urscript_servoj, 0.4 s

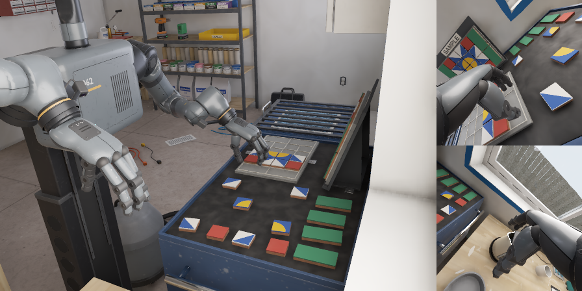R joints 55 138 -56 130 -67 42 -165, 419 -332 271, -1 0 -100, 100 0 -1, 96, tips 17 -13 122, 29 106 123, 6 107 125, -18 107 121. L joints -17 46 -22 143 2 -71 44, 430 237 57, 12 4 -99, -99 0 -12, 54, tips 17 -12 124, 27 -82 125, 6 -82 124, -13 -40 67. Torso joints 782. Base. Camera 845 -728 597, -43 80 -42, 89 45 -7
servoj([0.9622, 2.4102, -0.9766, 2.2749, -1.1711, 0.7311, -2.8768]) # right
rq_move(0) # right
set_thumb([0.017, -0.013, 0.122]) # right
set_index([0.029, 0.106, 0.123]) # right
set_middle([0.006, 0.107, 0.125]) # right
set_ring([-0.018, 0.107, 0.121]) # right
servoj([-0.3033, 0.7976, -0.3758, 2.4915, 0.0361, -1.2458, 0.7680]) # left
rq_move(112) # left
set_thumb([0.017, -0.012, 0.124]) # left
set_index([0.027, -0.082, 0.125]) # left
set_middle([0.006, -0.082, 0.124]) # left
set_ring([-0.013, -0.040, 0.067]) # left
set_torso([0.782])
set_base([0.000, 0.000, 0.0000])

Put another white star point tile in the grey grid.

servoj([0.9611, 2.4083, -0.9749, 2.2742, -1.1718, 0.7319, -2.8750]) # right
servoj([-0.1826, 0.6880, -0.6219, 2.4986, -0.0802, -1.4505, 0.8535]) # left
rq_move(113) # left
set_base([0.000, 0.000, 0.0001])
